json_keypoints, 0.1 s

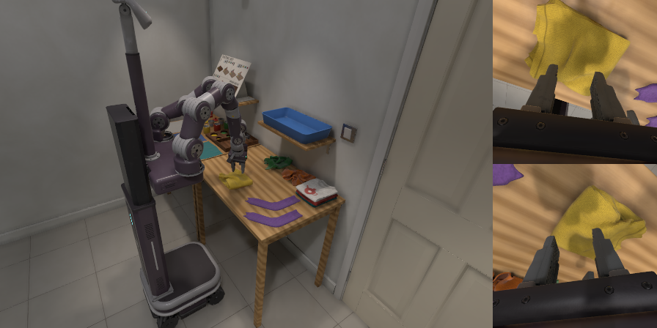R 393 -62 139, 12 13 -98, -66 75 1, 45. L 443 24 142, -5 4 -100, 20 -98 -5, 44. Base. Camera -306 -1193 951, 48 72 -50, 84 -54 2
{"right": {"points": [378.4, -77.1, 257.6, 414.7, -86.5, 139.0, 371.6, -37.6, 139.9]}, "left": {"points": [449.0, 19.1, 261.4, 449.8, -7.8, 140.1, 437.1, 55.4, 143.1]}, "base": [0.0, 0.0, 0.000]}

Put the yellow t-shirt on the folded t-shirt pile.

{"right": {"points": [372.6, -72.7, 258.6, 407.9, -85.0, 139.9, 371.4, -30.3, 141.6]}, "left": {"points": [454.8, 5.5, 261.6, 453.4, -20.6, 140.2, 443.7, 43.1, 143.7]}}
